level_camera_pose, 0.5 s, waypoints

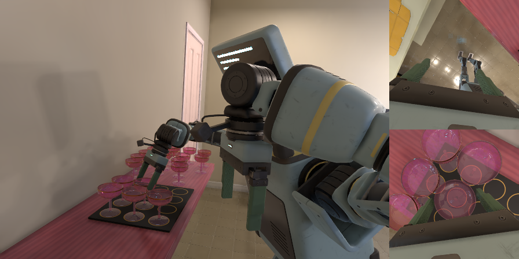R -175 360 966, -37 90 -23, -54 0 84, 101. L 88 193 430, 0 100 0, -22 0 98, 110. Base. Camera 465, 1 14 99, 100 -6 0
R456590491463590477446500584101 L522548357500600500478500598110 B500500500

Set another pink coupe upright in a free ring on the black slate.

R463575496 B499499500
